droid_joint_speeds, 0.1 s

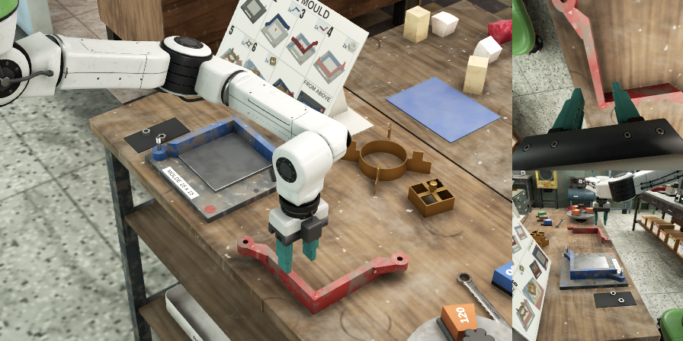R joints -5 70 90 86 -70 -88 9, 699 -337 90, -1 0 -100, 100 0 -1, 45. Torso joints 526. Base. Camera 30 -1167 1164, 44 63 -63, 81 -58 -1

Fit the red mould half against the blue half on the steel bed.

[0.05, -0.09, 0.04, -0.09, 0.08, 0.08, 0.02, 0.52, 0.000, 0.000, 0.000, 0.00]
